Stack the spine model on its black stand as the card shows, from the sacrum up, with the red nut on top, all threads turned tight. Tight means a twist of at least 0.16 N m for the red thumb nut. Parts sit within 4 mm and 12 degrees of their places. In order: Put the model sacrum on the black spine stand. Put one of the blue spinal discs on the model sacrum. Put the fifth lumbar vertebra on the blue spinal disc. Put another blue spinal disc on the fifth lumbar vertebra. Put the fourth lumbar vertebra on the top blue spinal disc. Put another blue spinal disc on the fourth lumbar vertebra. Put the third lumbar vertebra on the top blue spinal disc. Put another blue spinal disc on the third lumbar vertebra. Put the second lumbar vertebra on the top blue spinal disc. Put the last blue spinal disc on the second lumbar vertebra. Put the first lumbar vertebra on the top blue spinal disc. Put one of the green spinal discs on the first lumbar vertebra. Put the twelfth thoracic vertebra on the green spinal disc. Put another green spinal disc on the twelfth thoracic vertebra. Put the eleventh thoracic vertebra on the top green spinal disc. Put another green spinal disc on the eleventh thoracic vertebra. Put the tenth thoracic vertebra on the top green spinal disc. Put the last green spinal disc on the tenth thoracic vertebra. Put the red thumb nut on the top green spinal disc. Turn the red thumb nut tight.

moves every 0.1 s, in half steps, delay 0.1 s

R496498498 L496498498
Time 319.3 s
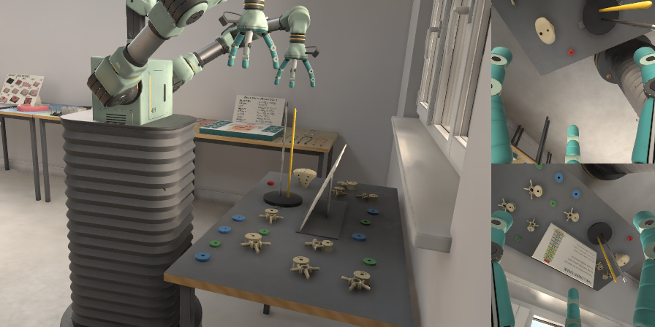C515 R505507563500600500520500598142t500418647i571541647m429541647e460472513 L549525652500600500480500402142t500582647i571459647m429459647e493480693

R498506484502498496500 L486500496498494506500
R498520458503494493500 L470506494493486512500
R503542423506486487500 L454512491486474522500
R507562388509480484500 L443514486481462533500
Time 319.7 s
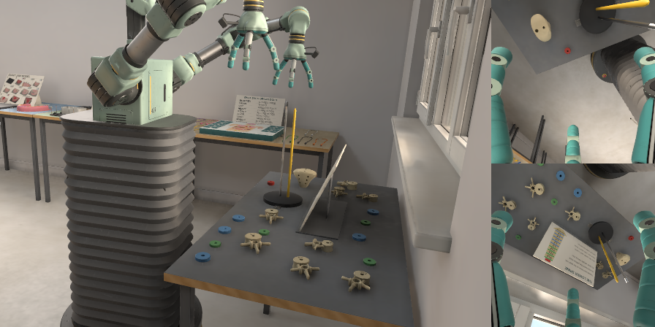C515 R505509559502600501518499598142t500418647i571541647m429541647e460473511 L546526652496600497485497401142t500582647i571459647m429459647e493480694

R505580365510474481500 L436514481478454545500
R500594358512470477500 L433508478475448553500
R488604366513466475500 L432502475475446559500
R477610381516462472500 L435492474476446561500
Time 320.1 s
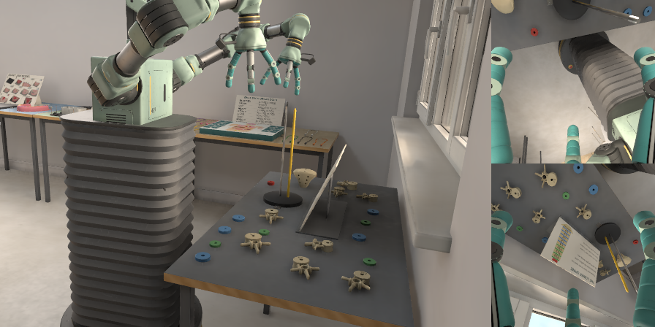C515 R507523538513599508502491600142t500418647i571541647m429541647e452486491 L536528648474595481513484402142t500582647i571459647m429459647e493485698

R466608403517458470500 L439482474476448566500
R456604425519454467500 L446472473477448569500
R450594450521452461500 L457462473476450570500
R446582473523450457500 L466454472476452570500
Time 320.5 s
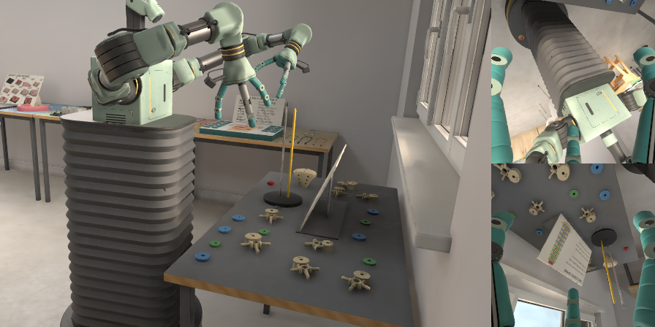C515 R502541522526594523476483596142t500418647i571541647m429541647e435507472 L525525643451576458549484414142t500582647i571459647m429459647e495493703

R448566495525452452500 L479444473476454572500
R449546513525452446500 L489436474475456574500
R455522529527456437500 L506430476475458574500
R464500539528460429500 L520424478472460575500e505534509
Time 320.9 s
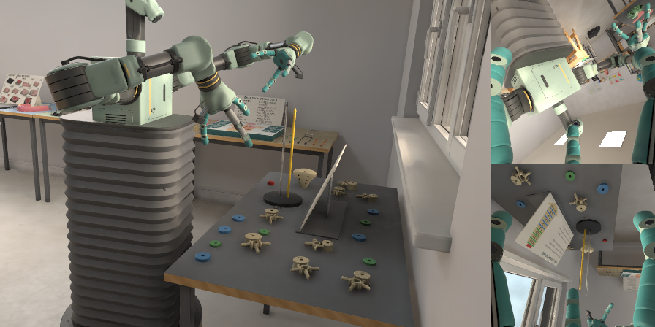C515 R494552522541579545445483582142t500418647i571541647m429541647e412523463 L522515637440545434573499432142t500582647i571459647m429459647e496502708

R476474540528468425500 L536420481470460574500
R490454535527476422500 L551416483469460574500
R506434522523488421500 L566414487467460573500
R518422510519498419500 L579412493467460573500
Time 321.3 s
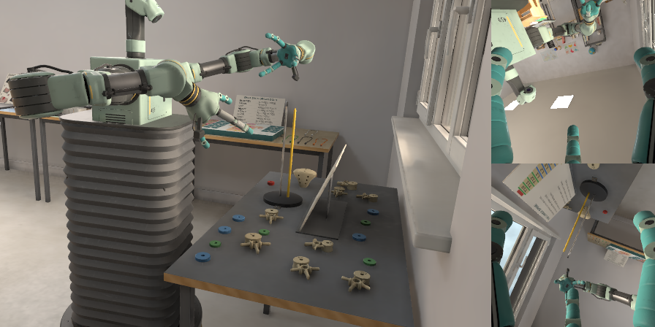C515 R490547529559549564427499568142t500418647i571541647m429541647e393527463 L528500633445508417582523448142t500582647i571459647m429459647e496507709

R531416489514512421500 L596416500465460572500
R540414472510522426500 L606418506465460572500
R545424461504528439500 L602432511467464566500e505510498
R541440459500528454500 L589446512472472555500
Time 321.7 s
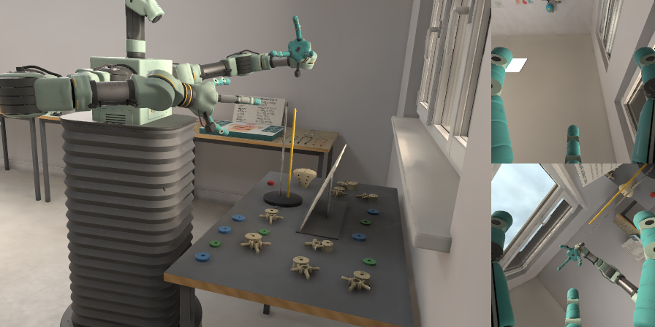C515 R496533527577514563436525573142t500418647i571541647m429541647e386528464 L545486633470473409578548460142t500582647i571459647m429459647e497510710

R535456463498524469500 L574462514477478544500
R531464463498524475500 L568466514479480539500
R533468458497526477500 L571470517481480540500
R538468451492530477500 L579470523478478545500
